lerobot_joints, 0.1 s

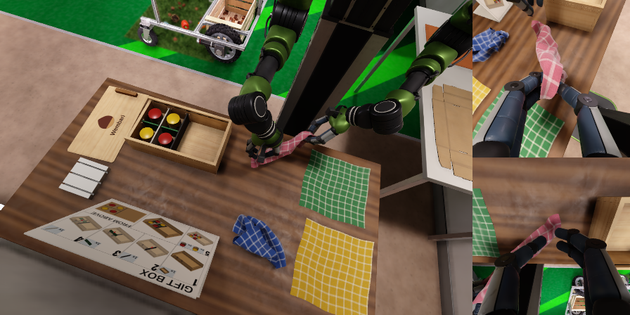R joints 2 -2 95 40 -99 84, 442 -165 166, 0 0 -100, 15 -99 0, 13, tips 0 -16 145, 12 14 147, -12 15 146. L joints -23 -22 105 48 -85 24, 316 -24 170, 38 -55 -74, -90 -41 -16, 0, tips 0 5 146, 12 -7 148, -12 -5 147. Torso joints 843. Base. Camera 777 -179 813, -41 -8 -91, -34 94 7
{"right_j1.pos": 2.1, "right_j2.pos": -1.6, "right_j3.pos": 94.8, "right_j4.pos": 39.7, "right_j5.pos": -99.2, "right_j6.pos": 83.8, "right_grip.pos": 11, "right_thumb_x.pos": 0.0, "right_thumb_y.pos": -16.0, "right_thumb_z.pos": 145.4, "right_index_x.pos": 11.5, "right_index_y.pos": 13.9, "right_index_z.pos": 146.6, "right_middle_x.pos": -11.5, "right_middle_y.pos": 15.0, "right_middle_z.pos": 146.4, "left_j1.pos": -23.4, "left_j2.pos": -21.6, "left_j3.pos": 105.4, "left_j4.pos": 48.0, "left_j5.pos": -85.3, "left_j6.pos": 24.3, "left_grip.pos": 0, "left_thumb_x.pos": 0.0, "left_thumb_y.pos": 5.1, "left_thumb_z.pos": 146.1, "left_index_x.pos": 11.5, "left_index_y.pos": -6.5, "left_index_z.pos": 147.6, "left_middle_x.pos": -11.5, "left_middle_y.pos": -4.6, "left_middle_z.pos": 147.2, "t1.pos": 842.6, "forward.pos": 0.0, "left.pos": 0.0, "turn_left.pos": 0.0}

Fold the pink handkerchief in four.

{"right_j1.pos": 1.9, "right_j2.pos": -1.4, "right_j3.pos": 94.9, "right_j4.pos": 39.7, "right_j5.pos": -99.7, "right_j6.pos": 83.6, "right_grip.pos": 37, "right_thumb_x.pos": 0.0, "right_thumb_y.pos": -32.0, "right_thumb_z.pos": 145.3, "right_index_x.pos": 11.5, "right_index_y.pos": 31.4, "right_index_z.pos": 146.6, "right_middle_x.pos": -11.5, "right_middle_y.pos": 31.1, "right_middle_z.pos": 146.9, "left_j1.pos": -21.8, "left_j2.pos": -21.7, "left_j3.pos": 107.6, "left_j4.pos": 49.9, "left_j5.pos": -87.3, "left_j6.pos": 26.2, "left_grip.pos": 0, "left_thumb_x.pos": 0.0, "left_thumb_y.pos": -8.4, "left_thumb_z.pos": 139.5, "left_index_x.pos": 11.5, "left_index_y.pos": 4.9, "left_index_z.pos": 142.3, "left_middle_x.pos": -11.5, "left_middle_y.pos": 5.2, "left_middle_z.pos": 142.6, "t1.pos": 842.6, "forward.pos": 0.0, "left.pos": 0.1, "turn_left.pos": 0.0}
